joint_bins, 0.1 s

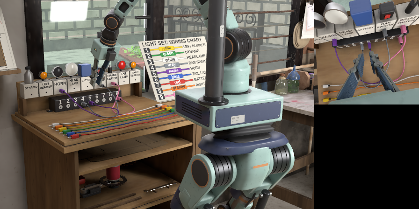R joints -26 30 5 108 -29 19 41, 555 269 145, 43 12 -90, 25 -97 0, 19. Torso joints 362. Camera -1146 883 530, 85 -45 -26, -46 -89 1

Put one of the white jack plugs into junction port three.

140 127 143 131 129 126 106 35 128
